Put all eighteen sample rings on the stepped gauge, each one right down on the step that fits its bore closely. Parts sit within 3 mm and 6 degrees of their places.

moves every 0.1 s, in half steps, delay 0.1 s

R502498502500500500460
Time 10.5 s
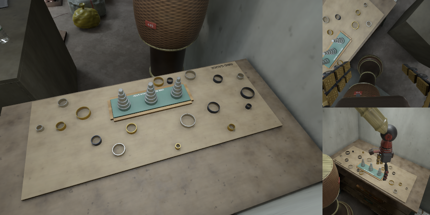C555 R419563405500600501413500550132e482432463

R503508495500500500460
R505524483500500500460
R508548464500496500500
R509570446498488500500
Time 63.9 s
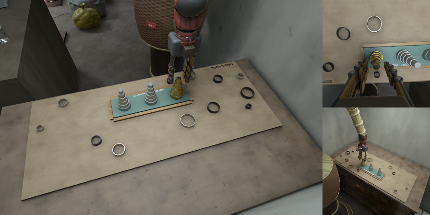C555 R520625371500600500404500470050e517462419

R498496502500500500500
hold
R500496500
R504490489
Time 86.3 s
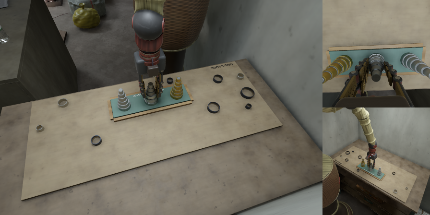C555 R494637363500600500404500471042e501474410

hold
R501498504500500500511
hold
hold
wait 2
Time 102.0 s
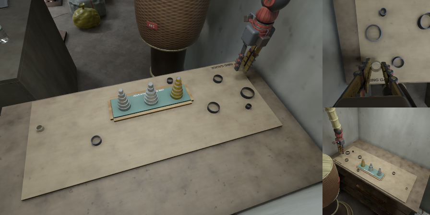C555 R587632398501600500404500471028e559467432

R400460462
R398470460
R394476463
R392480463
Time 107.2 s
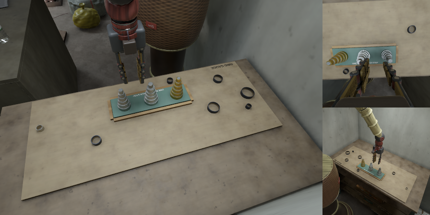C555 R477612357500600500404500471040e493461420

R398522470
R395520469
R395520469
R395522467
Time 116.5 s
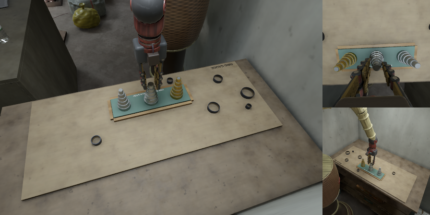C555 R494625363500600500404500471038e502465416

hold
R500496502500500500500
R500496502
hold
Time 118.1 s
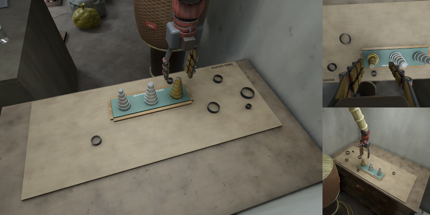C555 R521615366499600500404499471072e516457423

R606522517
R606522517
R607522519
R607522519
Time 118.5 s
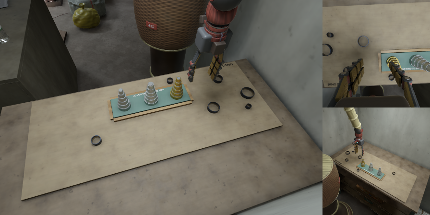C555 R543620369499600500404499471072e528460422

R607522519
R608524516
R608524516
R606526517
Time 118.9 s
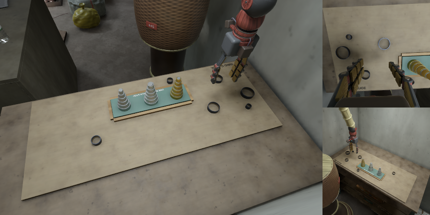C555 R565625372499600500404499471072e542465422

R604530517
R602538517
R596546516
R579554513
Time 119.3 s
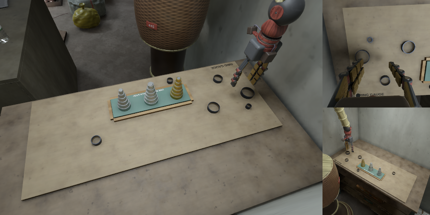C555 R587633375499600500404499471072e556472422

R560556510
R536550506
R515536504
R502518502
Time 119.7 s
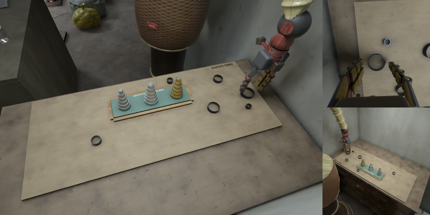C555 R598644376499600500404499471072e566483420

hold
R498496502500500498500
hold
hold
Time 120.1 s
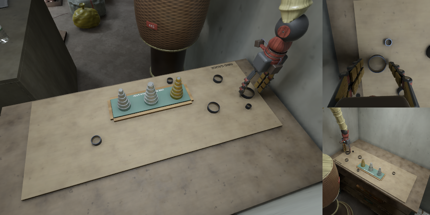C555 R598645376500600500404500471072e566485419

hold
hold
R498498502
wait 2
R498496502
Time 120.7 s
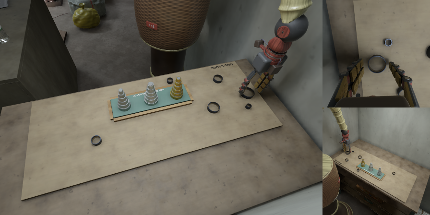C555 R598646376500600500404500471072e566485419

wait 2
R496506503500500500474
R496516503
R496518503
R498510502
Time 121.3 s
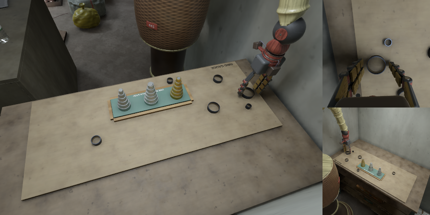C555 R598648376500600500404500471072e566487418

R498502502
hold
hold
R500496502
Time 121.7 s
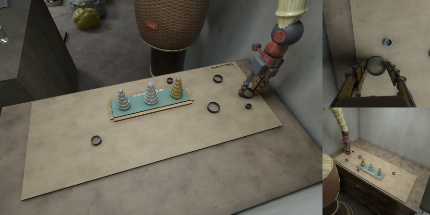C555 R597650376500600500404500471055e567488418

hold
R500492502
R496474503
R492452501
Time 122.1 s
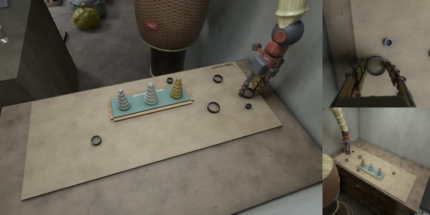C555 R598649376500600500404500471054e567488418

R477424498
R459408497
R438408492
R419424489
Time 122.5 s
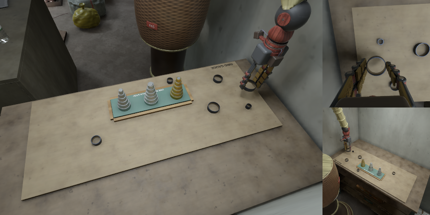C555 R592634375501600500404500471054e561477421

R404442486
R398456483
R394468483
R390476482
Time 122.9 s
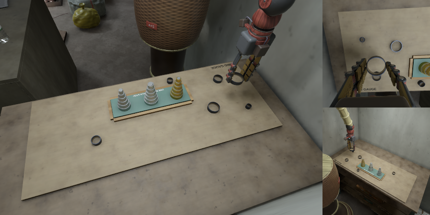C555 R572623372501600500404501471054e548466423

R388482482
R388484484
R388484484
R388482482
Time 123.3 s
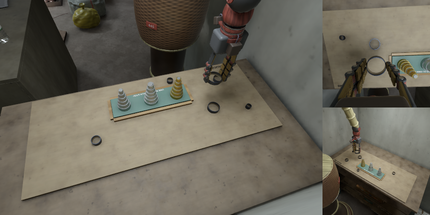C555 R550619368501600500404501471054e534461422

R388482482
R390482482
R390482482
R388484482
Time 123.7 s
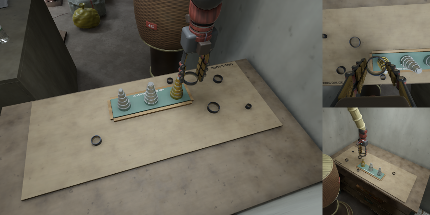C555 R527616365501600500404501471054e521459422

R388484482
R388484482
R388482482
R388482482
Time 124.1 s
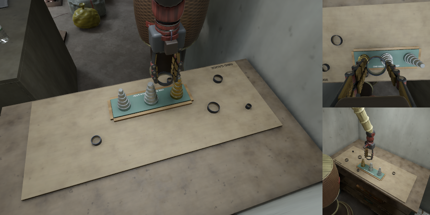C555 R504613361501600500404501471054e509458421

R388482482
R388486482
R394502483
R404522486
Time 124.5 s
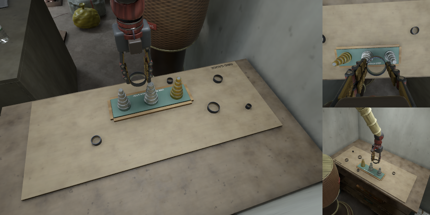C555 R481611357501600500404501471054e497459421

R431554489
R457578495
R482590499
R494584501
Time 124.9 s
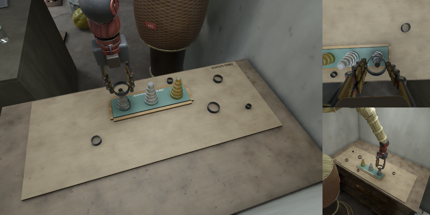C555 R468623355501600501404501471054e488468415

R501564504
R501542504
R501520504
hold
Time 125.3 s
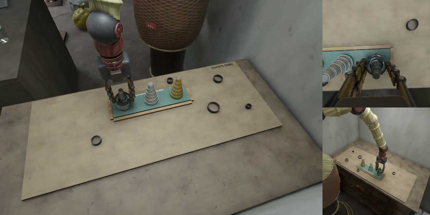C555 R468636355500600501404501471054e485477409

hold
hold
R498510500
R498522502
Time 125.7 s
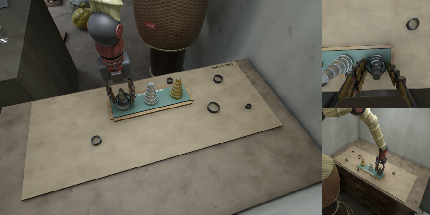C555 R468636355500600500404500471054e485478409

R499524504
R500514502
R500506502
R501506504
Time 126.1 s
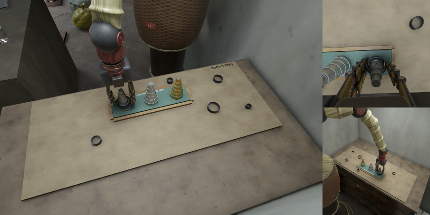C555 R468641355500600500404501471054e485482407

R499508504
R498508502
R500510502
R500512502
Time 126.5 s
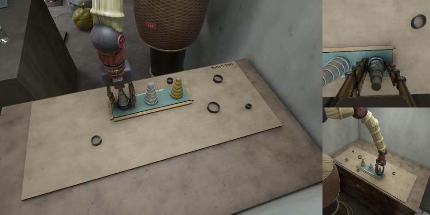C555 R468644355500600500404501471054e484483406

R500510502
R500508502498500500500
hold
hold
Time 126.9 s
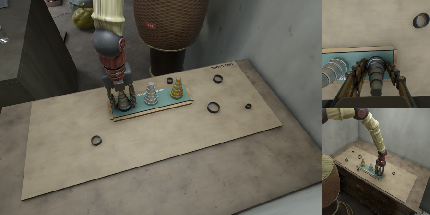C555 R468646355500600500404500471054e484486405

hold
R498498502500500500511
hold
hold
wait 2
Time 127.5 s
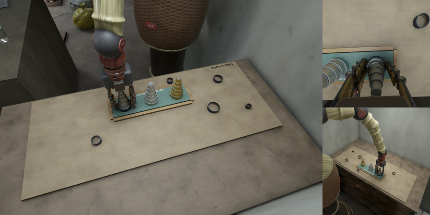C555 R468646355500600500404500471055e484486405

hold
R501496504
hold
R501484504
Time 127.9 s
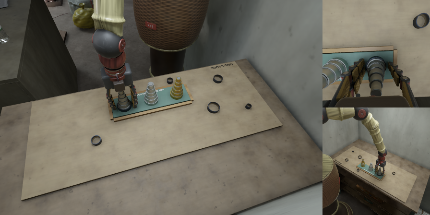C555 R468646355500600500404500471065e484486405

R499462504
R498432502
R498402502
R505386503
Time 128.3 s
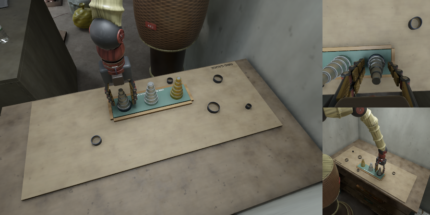C555 R468637355500600500404500471065e485480408

R514386502
R535406502
R559436502
R584472504
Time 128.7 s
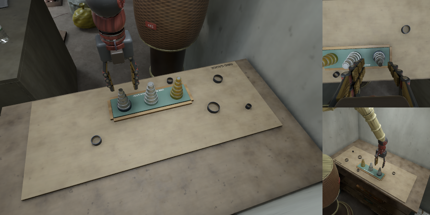C555 R473616355500600499404500471065e490465417

R602504505
R610524506
R610530506
R610532506
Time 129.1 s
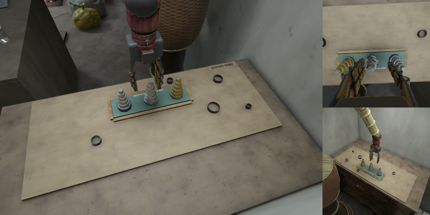C555 R494618355499600500404499471065e501463417

R611532508
R611532508
R610530504
R610532504
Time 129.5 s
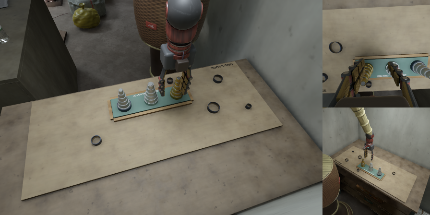C555 R517625356499600500404499471065e514467413

R610534506
R610536506
R609538506
R600542506
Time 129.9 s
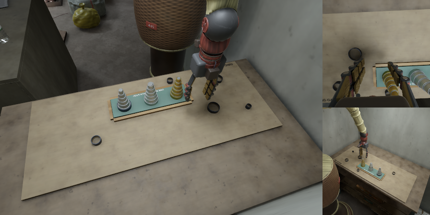C555 R540633356499600500404499471065e528473410

R588546506
R566546505
R539540504
R516524501
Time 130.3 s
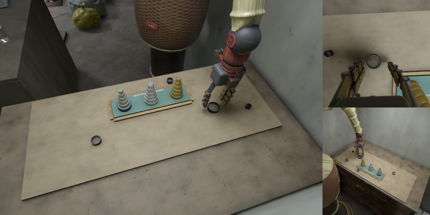C555 R557643356499600500404499471066e540482407

R502508502
R498498502
hold
hold
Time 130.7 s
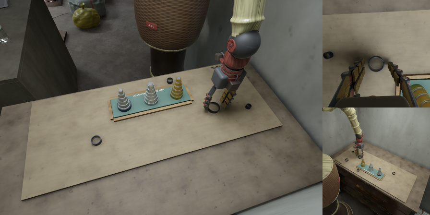C555 R558645356500600500404500471065e541484406

R500508502500500500473
R500518502
R499520504
R499512504
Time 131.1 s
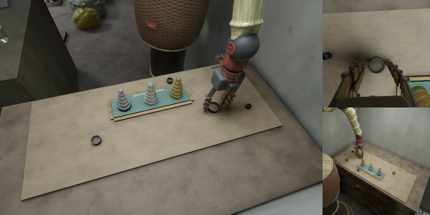C555 R558648356500600500404500471065e541486405

hold
hold
hold
hold
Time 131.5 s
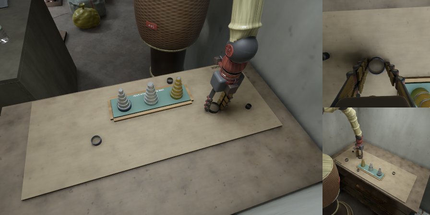C555 R558649356500600500404500471048e542488405

hold
R498494502
R496474503
R492450501
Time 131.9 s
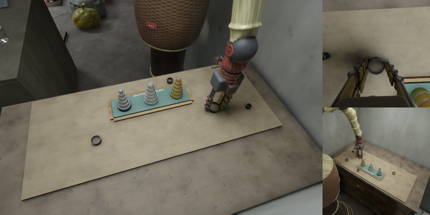C555 R558649356500600500404500471047e541488405

R478422502
R460406503
R438406502
R417420500
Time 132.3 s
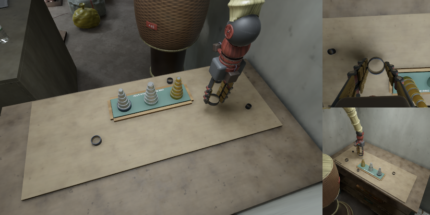C555 R552633356500600499404500470047e537476410

R403438500
R394450497
R390462498
R386470499
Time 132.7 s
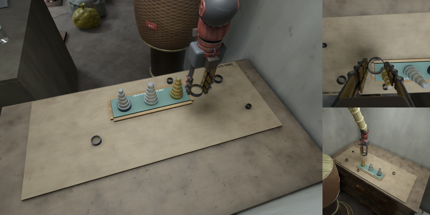C555 R532622356501600500404501471047e525466415

R386474499
R385476501
R384476499
R384478499
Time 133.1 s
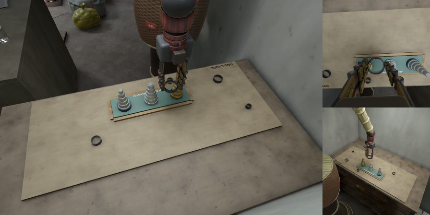C555 R509617356501600500404501471047e512462417

R384478499
R385478501
R387484501
R391496500
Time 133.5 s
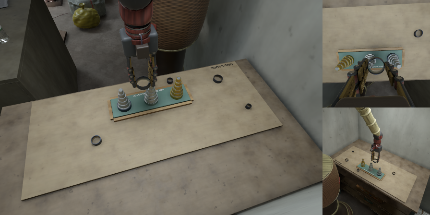C555 R485613355501600500404501471047e499460419

R409522499
R435546499
R466572502
R488580502
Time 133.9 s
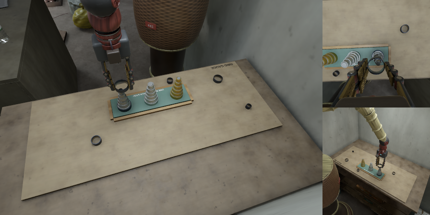C555 R468619355501600500404501471047e489465417

R499568504
R501544504
R501518504
hold
